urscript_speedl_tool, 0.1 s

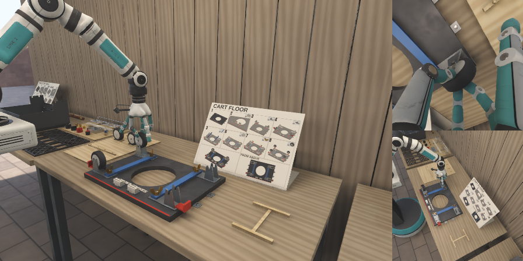R -256 338 1100, 0 100 0, 60 0 80, 21, tips 0 -18 145, 100 -33 140, 10 15 145, -10 15 145, -89 -29 145. Base. Camera 464, 0 28 96, 100 -1 0

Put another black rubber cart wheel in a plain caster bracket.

speedl(in_tool([0.004, -0.004, 0.094, 0.00, 0.00, 0.00]), a=5)
rq_move(245)
set_thumb([0.000, 0.000, 0.000])
set_index([0.000, 0.000, 0.000])
set_middle([0.010, -0.001, 0.000])
set_ring([-0.012, -0.002, 0.000])
set_little([0.000, 0.000, 0.000])
set_base([0.000, 0.000, 0.00])
